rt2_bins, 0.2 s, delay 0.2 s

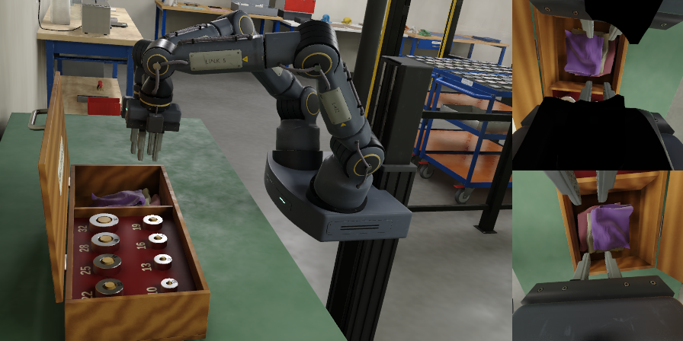R 573 83 165, 7 14 -99, 100 -1 7, 28. L 571 181 188, 5 -15 -99, -100 0 -5, 21. Base. Camera 713 1295 616, -32 -88 -37, -95 29 12

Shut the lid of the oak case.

0 139 123 147 123 112 127 161 132 137 150 130 121 127 199 128 128 128
